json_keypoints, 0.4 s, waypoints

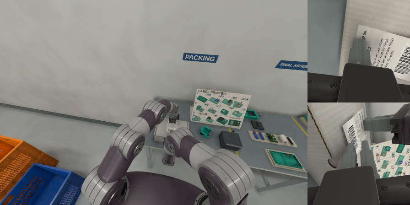R 465 -33 115, 94 -4 -35, 35 -2 94, 11. L 584 -37 100, 25 -11 -96, -97 2 -25, 0. Base. Camera 22 15 861, 69 13 -71, 19 -98 0
{"right": {"points": [352.6, -28.0, 156.4, 459.5, -32.3, 99.8, 470.4, -32.8, 129.3]}, "left": {"points": [554.9, -23.9, 215.8, 574.8, -36.5, 97.7, 594.1, -36.9, 102.7]}, "base": [0.0, 0.0, 0.000]}

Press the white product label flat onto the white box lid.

{"right": {"points": [335.9, -68.5, 201.3, 438.0, -72.8, 132.0, 458.5, -73.7, 186.8]}, "left": {"points": [554.4, -23.2, 216.0, 574.0, -35.8, 97.8, 593.4, -36.2, 102.8]}, "base": [-0.1, -0.2, 0.000]}
